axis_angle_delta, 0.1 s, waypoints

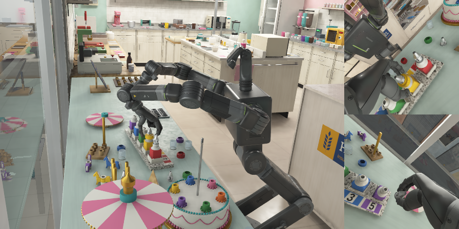R 595 -130 157, 0 1 -100, 97 24 0, 13, tips 15 33 124, 23 61 125, 5 61 125, -10 43 56, -22 42 51. L 518 157 109, 0 1 -100, 100 -6 0, 48, tips 15 -16 124, 24 -78 125, 6 -78 125, -10 -41 65, -22 -40 59. Base. Camera 548 1541 724, -9 -93 -35, -100 8 5

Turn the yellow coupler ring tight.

right position: 0.0 0.0 0.0; rotation: -0.04 -0.04 -1.00 0.9; gripper: 0.1; thumb: 0.1 1.7 -0.6; index: -0.1 -0.8 -0.3; middle: 0.1 -0.9 -0.3; ring: 0.0 0.0 0.0; little: 0.1 -0.1 0.1
left position: 0.0 -0.1 0.0; rotation: 0.00 -0.01 1.00 33.5; gripper: 4.8; thumb: 0.0 0.0 0.0; index: 0.0 0.0 0.0; middle: 0.0 0.0 0.0; ring: 0.0 0.1 0.0; little: 0.1 0.0 0.1
base: 0.0 0.0 0.0
